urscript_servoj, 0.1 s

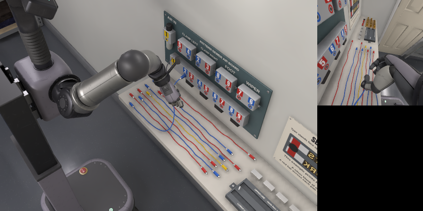R joints 147 33 18 125 88 66 13, 448 -252 185, 52 1 -86, -38 -90 -24, 10, tips 14 23 90, 14 56 92, 5 37 62, -9 34 55. Torso joints 775. Base. Camera -143 -952 1269, 36 52 -77, 80 -60 -4
servoj([2.5645, 0.5793, 0.3081, 2.1881, 1.5321, 1.1599, 0.2292])
rq_move(222)
set_thumb([0.014, 0.023, 0.090])
set_index([0.014, 0.056, 0.092])
set_middle([0.005, 0.037, 0.062])
set_ring([-0.009, 0.034, 0.055])
set_torso([0.775])
set_base([0.000, 0.000, 0.0000])

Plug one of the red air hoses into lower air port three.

servoj([2.5902, 0.6212, 0.1924, 2.1722, 1.5620, 1.2216, 0.2836])
rq_move(223)
set_thumb([0.013, 0.024, 0.090])
